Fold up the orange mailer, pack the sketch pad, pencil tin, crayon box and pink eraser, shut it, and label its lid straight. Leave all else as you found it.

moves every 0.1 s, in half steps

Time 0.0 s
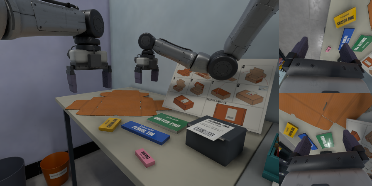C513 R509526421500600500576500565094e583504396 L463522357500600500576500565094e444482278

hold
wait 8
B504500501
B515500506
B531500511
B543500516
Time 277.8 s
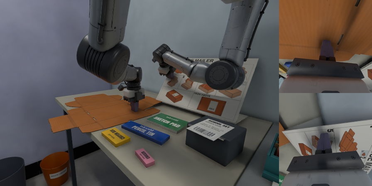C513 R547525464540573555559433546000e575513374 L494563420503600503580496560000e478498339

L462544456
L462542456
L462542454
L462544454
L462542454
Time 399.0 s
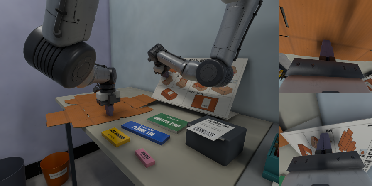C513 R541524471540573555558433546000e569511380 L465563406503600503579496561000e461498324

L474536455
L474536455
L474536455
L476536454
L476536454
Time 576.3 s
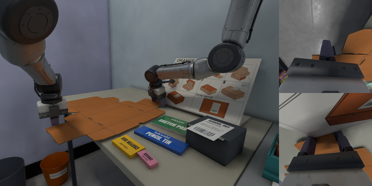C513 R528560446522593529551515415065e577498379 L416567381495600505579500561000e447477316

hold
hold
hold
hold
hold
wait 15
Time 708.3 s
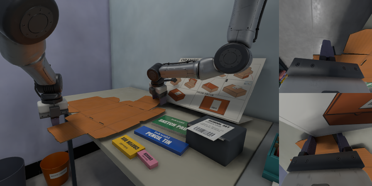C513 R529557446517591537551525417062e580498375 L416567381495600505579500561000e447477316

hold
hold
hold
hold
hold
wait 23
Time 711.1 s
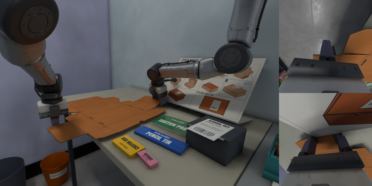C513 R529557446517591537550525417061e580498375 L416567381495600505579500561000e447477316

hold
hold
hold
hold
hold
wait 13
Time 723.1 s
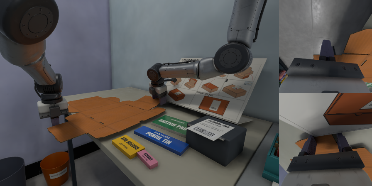C513 R529557446517591537550525417061e580498375 L416567381495600505579500561000e447477316

hold
hold
hold
hold
hold
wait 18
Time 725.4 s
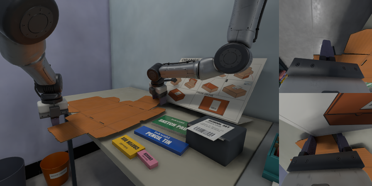C513 R529557446517591537550525417061e580498375 L416567381495600505579500561000e447477316

hold
hold
hold
hold
hold
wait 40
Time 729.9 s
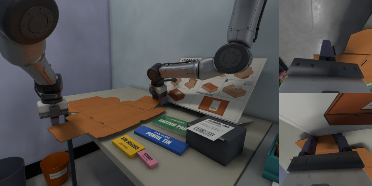C513 R529557446517591537550525417060e580498375 L416567381495600505579500561000e447477316

hold
hold
hold
hold
hold
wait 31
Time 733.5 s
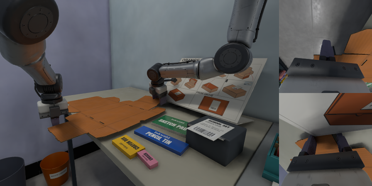C513 R529557446517591537550525417060e580498375 L416567381495600505579500561000e447477316

hold
hold
hold
hold
hold
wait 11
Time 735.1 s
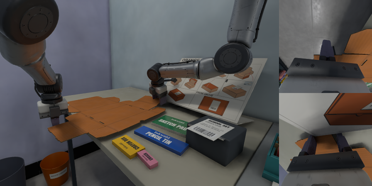C513 R529557446517591537550525417060e580498375 L416567381495600505579500561000e447477316

hold
hold
hold
hold
hold
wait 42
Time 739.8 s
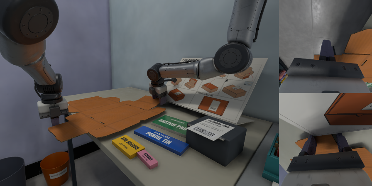C513 R529557446517591537550525417060e580498375 L416567381495600505579500561000e447477316

hold
hold
hold
hold
hold
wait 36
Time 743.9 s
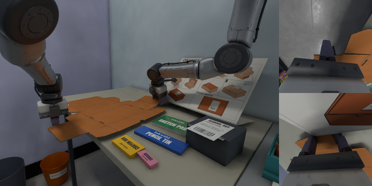C513 R529557446517591537550525417060e580498375 L416567381495600505579500561000e447477316

hold
hold
hold
hold
hold
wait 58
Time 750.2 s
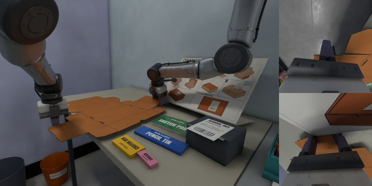C513 R529557446517591537550525417059e580498375 L416567381495600505579500561000e447477316

hold
hold
hold
hold
hold
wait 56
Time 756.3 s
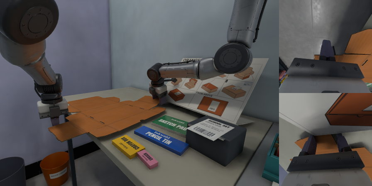C513 R529557446516591537550525417059e580498375 L416567381495600505579500561000e447477316

hold
hold
hold
hold
hold
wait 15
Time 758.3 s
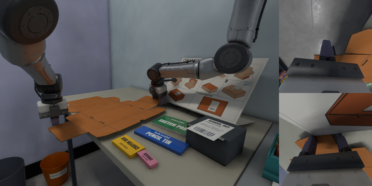C513 R529557446516592537550524417059e580498375 L416567381495600505579500561000e447477316

hold
hold
hold
hold
hold
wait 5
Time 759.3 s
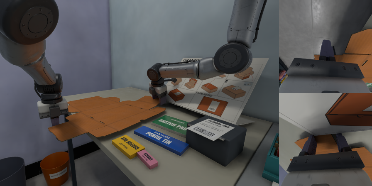C513 R529557446516592537550524417059e580498375 L416567381495600505579500561000e447477316

hold
hold
hold
hold
hold
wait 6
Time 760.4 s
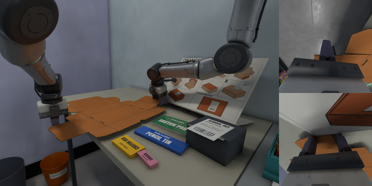C513 R529557446516592537550524417059e580498375 L416567381495600505579500561000e447477316

hold
hold
hold
hold
hold
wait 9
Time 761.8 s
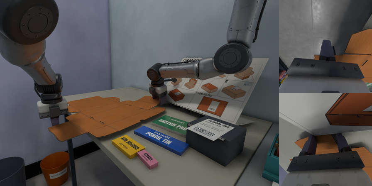C513 R529557446516592536550524417059e580498375 L416567381495600505579500561000e447477316

hold
hold
hold
hold
hold
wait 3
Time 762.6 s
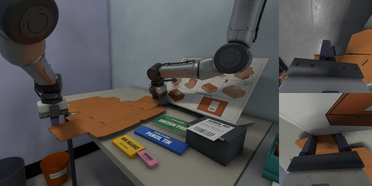C513 R529557446516592536550524417059e580498375 L416567381495600505579500561000e447477316

hold
hold
hold
hold
hold
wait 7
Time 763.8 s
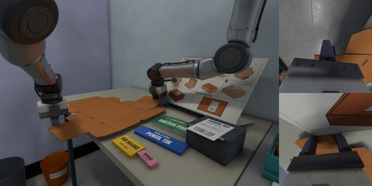C513 R529557446516592536550524417059e580498375 L416567381495600505579500561000e447477316

hold
hold
hold
hold
hold
hold
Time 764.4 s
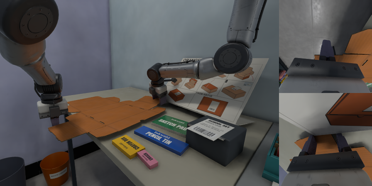C513 R529557446516592536550524417059e580498375 L416567381495600505579500561000e447477316

hold
hold
hold
hold
hold
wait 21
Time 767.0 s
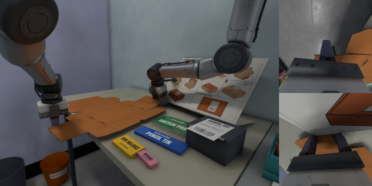C513 R529557446516592536550524417059e580498375 L416567381495600505579500561000e447477316

hold
hold
hold
hold
hold
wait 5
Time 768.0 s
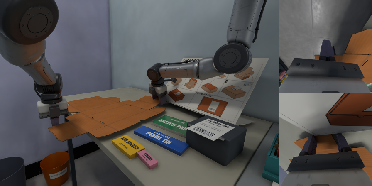C513 R529557446516592536550524417059e580498375 L416567381495600505579500561000e447477316

hold
hold
hold
hold
hold
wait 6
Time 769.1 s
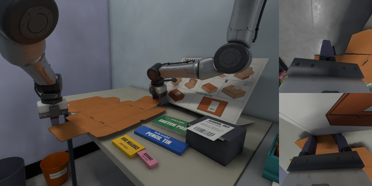C513 R529557446516592536550523417059e580498375 L416567381495600505579500561000e447477316

hold
hold
hold
hold
hold
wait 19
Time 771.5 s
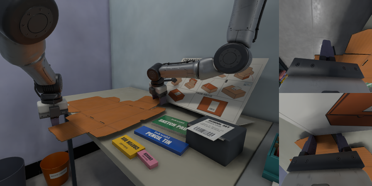C513 R529557446516592536550524417059e580498375 L416567381495600505579500561000e447477316

hold
hold
hold
hold
hold
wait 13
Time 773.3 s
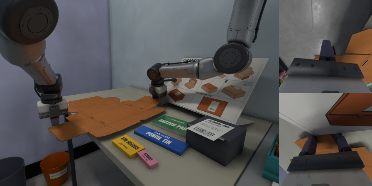C513 R529557446516592536550524417059e580498375 L416567381495600505579500561000e447477316

hold
hold
hold
hold
hold
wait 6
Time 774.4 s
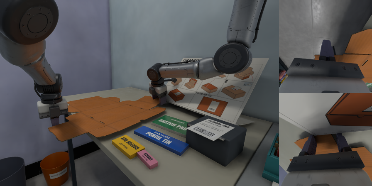C513 R529557446516592536550524417059e580498375 L416567381495600505579500561000e447477316

hold
hold
hold
hold
hold
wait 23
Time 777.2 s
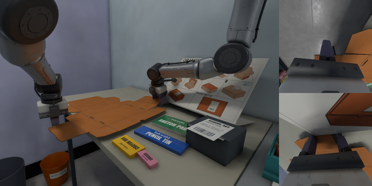C513 R529557446516592536550524417059e580498375 L416567381495600505579500561000e447477316

hold
hold
hold
hold
hold
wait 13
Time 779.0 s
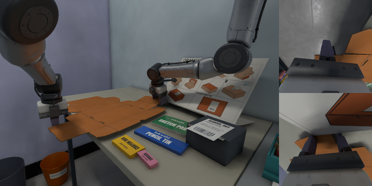C513 R529557446516592536550524417059e580498375 L416567381495600505579500561000e447477316

hold
hold
hold
hold
hold
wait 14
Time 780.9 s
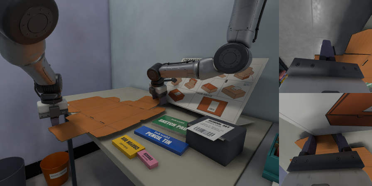C513 R529557446516592536550524417059e580498375 L416567381495600505579500561000e447477316

hold
hold
hold
hold
hold
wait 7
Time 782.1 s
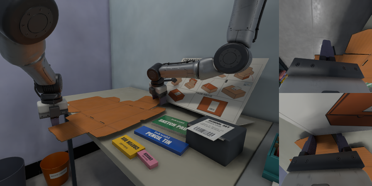C513 R529557446516592536550524417059e580498375 L416567381495600505579500561000e447477316

hold
hold
hold
hold
hold
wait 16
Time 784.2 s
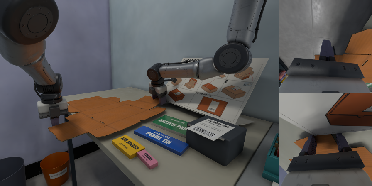C513 R529557446516592536550524417059e580498375 L416567381495600505579500561000e447477316

hold
hold
hold
hold
hold
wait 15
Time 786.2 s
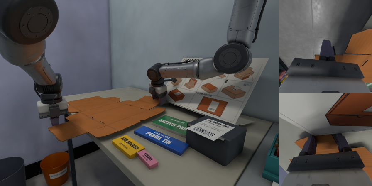C513 R529557446516592536550524417060e580498375 L416567381495600505579500561000e447477316

hold
hold
hold
hold
hold
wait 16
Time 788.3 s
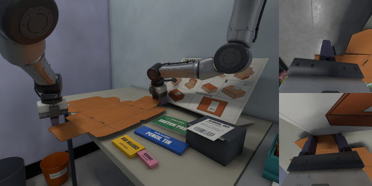C513 R529557446516592536550524417060e580498375 L416567381495600505579500561000e447477316

hold
hold
hold
hold
hold
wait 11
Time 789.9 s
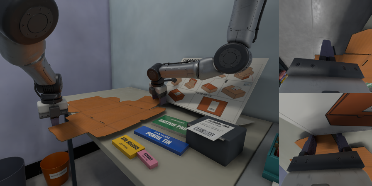C513 R529557446516592536550524417060e580498375 L416567381495600505579500561000e447477316

hold
hold
hold
hold
hold
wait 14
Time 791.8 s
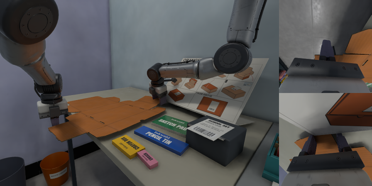C513 R529557446516592536550524417060e580498375 L416567381495600505579500561000e447477316

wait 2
R500502502
R502504501
R503506503
R505506503
R505506505
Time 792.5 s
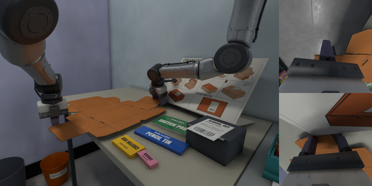C513 R529558446516592537550524417060e580498375 L416567381495600505579500561000e447477316

R505508505
hold
R505508503
R505508503
R505508503
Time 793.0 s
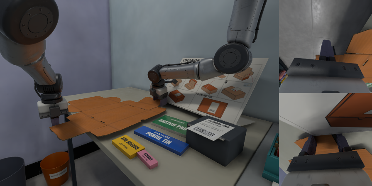C513 R530559447516592536550524417060e581498376 L416567381495600505579500561000e447477316

R505508505
R505508505
R505510505
R507512504
R507514504
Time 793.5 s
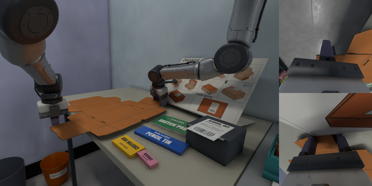C513 R530559447516592536550524417060e581498376 L416567381495600505579500561000e447477316

R507516504
Re500500506
R507514504
hold
R507514504
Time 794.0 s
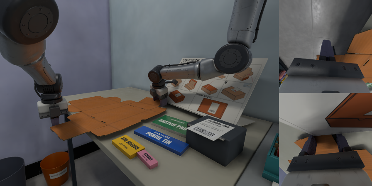C513 R530559447516592536550524417060e581498377 L416567381495600505579500561000e447477316

hold
hold
hold
hold
hold
hold
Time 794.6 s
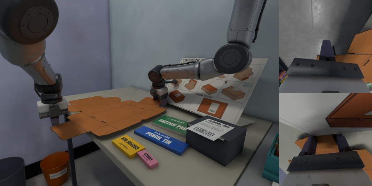C513 R530559447516592535550523417060e581498377 L416567381495600505579500561000e447477316

hold
hold
hold
hold
hold
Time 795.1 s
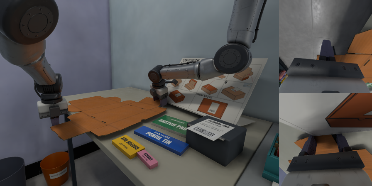C513 R530559447516592535550523417060e581498377 L416567381495600505579500561000e447477316

hold
hold
hold
hold
hold
hold
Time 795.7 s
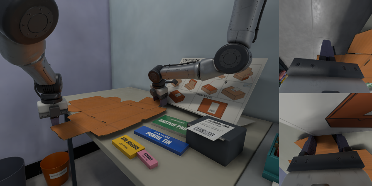C513 R530559448516592536550524417060e581498377 L416567381495600505579500561000e447477316

hold
hold
hold
hold
hold
hold
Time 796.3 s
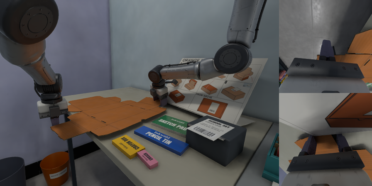C513 R530559448516592536550524417060e581498377 L416567381495600505579500561000e447477316

hold
hold
hold
hold
hold
hold
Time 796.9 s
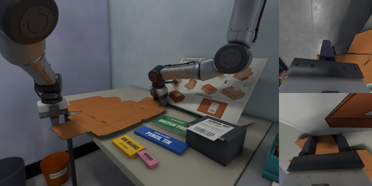C513 R530559448516592536550524417060e581498377 L416567381495600505579500561000e447477316

hold
hold
hold
hold
hold
hold
